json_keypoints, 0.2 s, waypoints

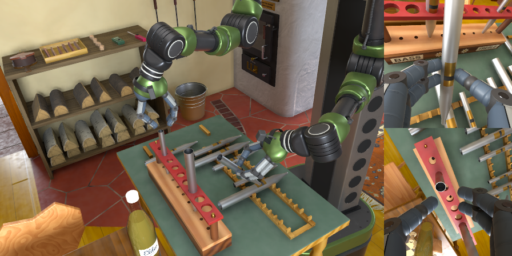R 627 70 256, -12 1 -99, -98 16 12, 26, tips 0 -22 145, 12 21 146, -12 21 146. L 458 235 144, 74 -27 -62, -22 -96 16, 14, tips 0 16 144, 12 -15 146, -12 -15 147. Base. Camera 781 863 767, -24 -79 -56, -93 35 -8
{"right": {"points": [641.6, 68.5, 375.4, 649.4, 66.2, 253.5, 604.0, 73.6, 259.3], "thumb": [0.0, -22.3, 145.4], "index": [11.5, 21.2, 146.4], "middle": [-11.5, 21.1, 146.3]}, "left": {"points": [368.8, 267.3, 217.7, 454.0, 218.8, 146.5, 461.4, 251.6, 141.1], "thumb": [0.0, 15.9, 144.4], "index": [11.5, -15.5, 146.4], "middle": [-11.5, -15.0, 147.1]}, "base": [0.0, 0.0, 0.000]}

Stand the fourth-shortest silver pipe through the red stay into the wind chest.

{"right": {"points": [607.5, 114.7, 408.8, 616.5, 111.2, 286.9, 572.0, 124.6, 292.2], "thumb": [0.0, -22.5, 145.7], "index": [11.5, 21.6, 146.4], "middle": [-11.5, 21.4, 146.3]}, "left": {"points": [390.2, 256.1, 212.2, 491.6, 206.9, 169.7, 497.9, 225.8, 167.7], "thumb": [0.0, 1.2, 138.6], "index": [11.5, -3.2, 141.4], "middle": [-11.5, 0.0, 141.5]}, "base": [0.1, -0.1, 0.000]}
